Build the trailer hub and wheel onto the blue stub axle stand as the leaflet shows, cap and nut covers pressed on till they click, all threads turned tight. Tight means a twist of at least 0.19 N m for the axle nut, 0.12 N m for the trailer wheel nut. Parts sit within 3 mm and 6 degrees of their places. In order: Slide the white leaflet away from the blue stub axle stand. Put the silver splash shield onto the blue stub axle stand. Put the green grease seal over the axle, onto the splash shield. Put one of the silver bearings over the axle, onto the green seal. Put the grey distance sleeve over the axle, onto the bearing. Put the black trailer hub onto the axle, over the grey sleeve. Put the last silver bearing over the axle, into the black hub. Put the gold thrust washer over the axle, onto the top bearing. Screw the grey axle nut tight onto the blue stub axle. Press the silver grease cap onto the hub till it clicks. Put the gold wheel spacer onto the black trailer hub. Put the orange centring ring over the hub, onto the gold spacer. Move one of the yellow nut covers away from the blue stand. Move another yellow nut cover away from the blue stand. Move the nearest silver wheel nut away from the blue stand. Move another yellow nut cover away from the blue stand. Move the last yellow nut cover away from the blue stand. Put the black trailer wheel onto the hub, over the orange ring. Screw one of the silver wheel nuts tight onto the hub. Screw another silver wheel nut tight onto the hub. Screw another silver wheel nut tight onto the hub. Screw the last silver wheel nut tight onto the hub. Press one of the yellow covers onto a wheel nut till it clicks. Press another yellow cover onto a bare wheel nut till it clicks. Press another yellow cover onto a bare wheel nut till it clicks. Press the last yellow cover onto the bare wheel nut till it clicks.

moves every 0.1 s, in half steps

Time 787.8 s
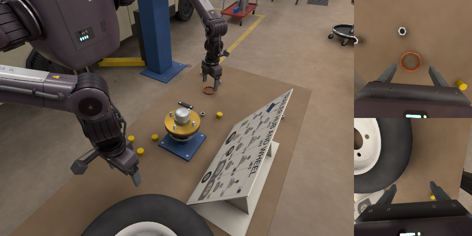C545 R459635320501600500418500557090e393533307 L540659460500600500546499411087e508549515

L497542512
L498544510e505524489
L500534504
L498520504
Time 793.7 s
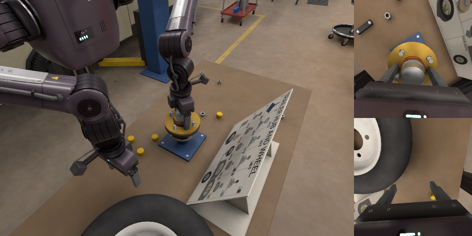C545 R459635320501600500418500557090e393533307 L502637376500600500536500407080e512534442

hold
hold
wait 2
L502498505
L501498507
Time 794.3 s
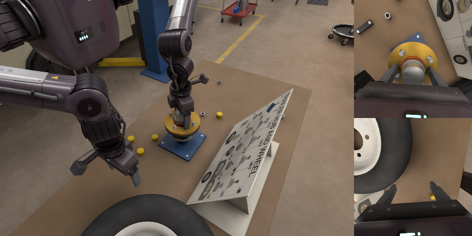C545 R459635320501600500418500557090e393533307 L502637377500600500536500407080e512534443

hold
hold
hold
R499494526500500500482 L499476502e496482500
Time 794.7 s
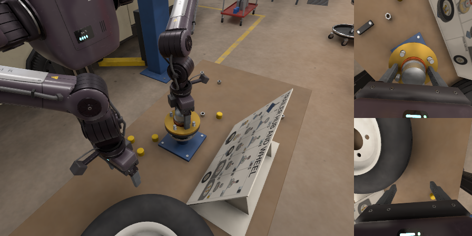C545 R459635320501600500418500558090e393533307 L502637377500600500536500407080e512533443

R499492552500500500465 L499450502
R500506583 L500430504
R500526607500500500460 L502426510
R501542615500500500460e572518515 L510440526
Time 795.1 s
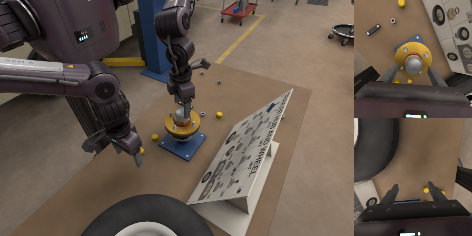C545 R459638339501600500418501557072e399534308 L503622378500600499536499407080e511526446

R502552613500500500469 L522460547
R501558604 L537484574
R500558588 L546502593e519494583
R500550559 L548522598e517504584
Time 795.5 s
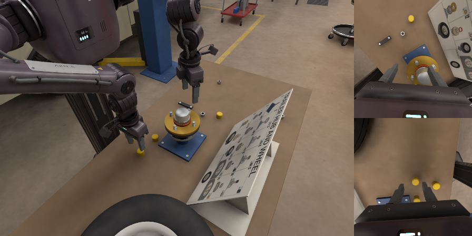C545 R459651359501600500418500557048e415541313 L511620395500600499536499407080e515522462

R499538532 L545538595e515516579
R497522512 L536554580
L528560561
L517554536
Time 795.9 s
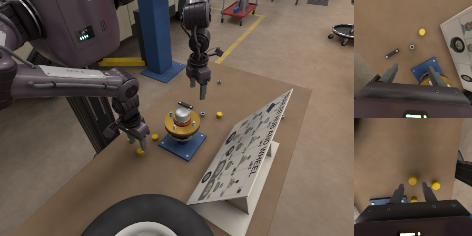C545 R459655362501600500418501557048e419545314 L519630409500600499536499407080e517527476

L506538516
L500518504
hold
hold
L497498501
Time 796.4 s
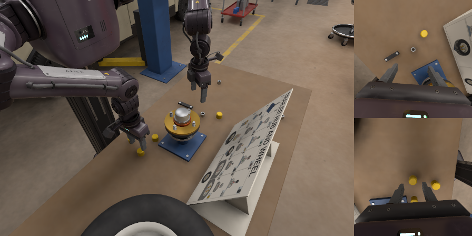C545 R459655362501600500418501557048e419545314 L520636411500600500536500407080e518530477

hold
hold
L498498499
L496498498
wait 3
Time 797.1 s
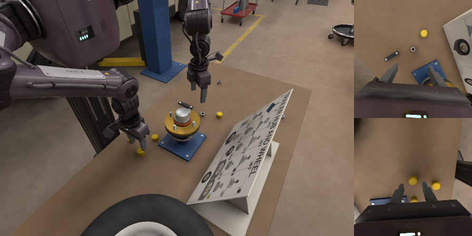C545 R459655362501600500418501557048e419545314 L520636411500600500536500407080e518530477

R499516502500502500500
R500534500
R500540500
R499538502
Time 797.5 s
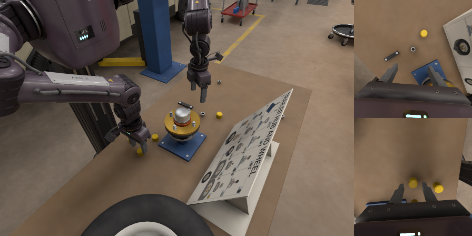C545 R460661362501600500419500558048e421549315 L520636411500600500536500407080e518530477

R497532501
R497524501
R497514501
hold
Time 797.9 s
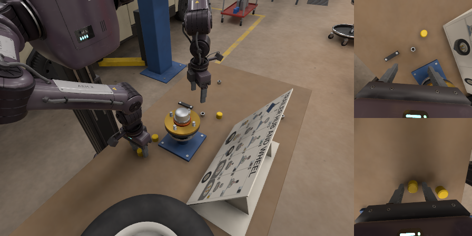C545 R460667362501600500419500558048e422553316 L520636411500600500536500407080e518530477

hold
R500498500500500500468
hold
hold
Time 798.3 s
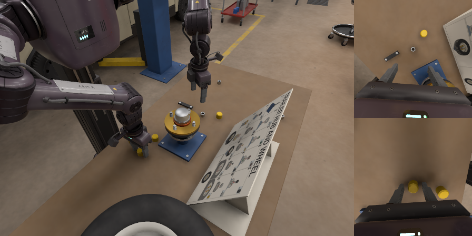C545 R460667362501600500419500558047e422553316 L520636411500600500536500407080e518530477

R497500501
hold
hold
hold
hold
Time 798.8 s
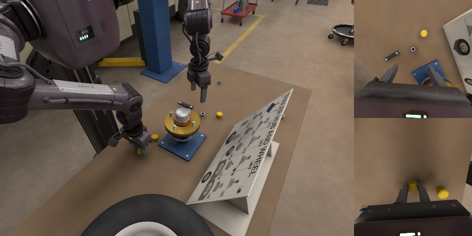C545 R460667362501600500419500558026e422553316 L520636411500600500536500407080e518530477

R497478501e501480498
R495460498
R483460490
R463470481500498500500e453494472
